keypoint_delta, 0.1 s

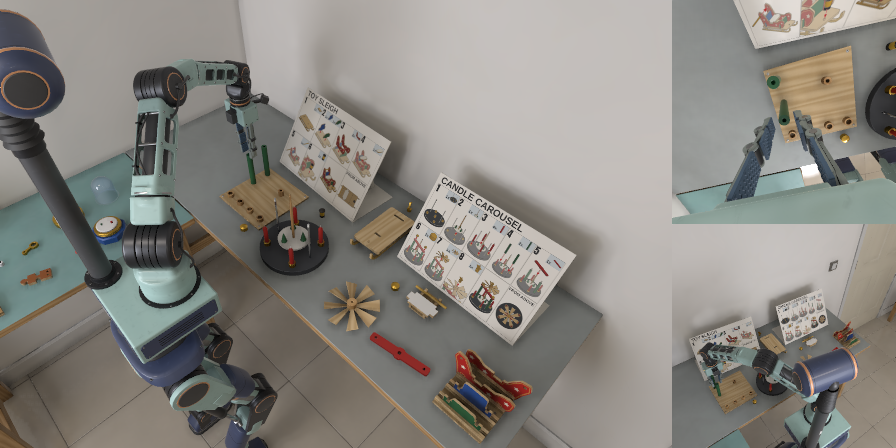R -294 986 1280, 1 100 0, 70 -1 -71, 36. Base. Camera 1148, 0 73 69, 100 0 0

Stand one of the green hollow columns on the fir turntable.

R501521500500500499499500499
